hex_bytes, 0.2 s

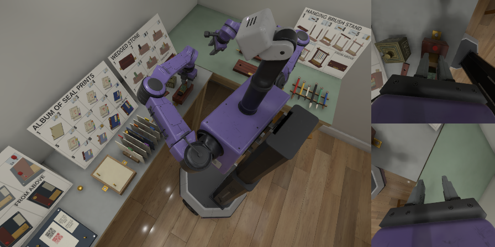R 189 775 928, -25 88 39, -17 -44 88, 44. L 50 886 758, 0 100 0, 87 0 -49, 24. Base. Camera 949, 4 87 49, 100 -5 0

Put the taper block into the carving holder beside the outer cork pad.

8008008008008008008817ED805841800800800DA4800800800
